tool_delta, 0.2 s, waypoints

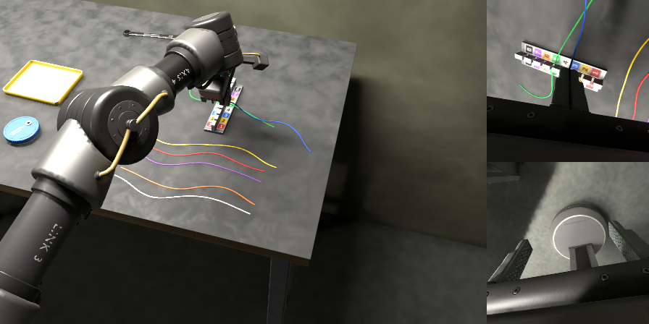R 137 610 59, 0 100 0, 49 0 -87, 110. L -47 691 758, 8 95 30, -26 31 -92, 1. Camera 1602, -1 77 64, 100 1 0

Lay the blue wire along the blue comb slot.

R500500500 L488502506500500500499
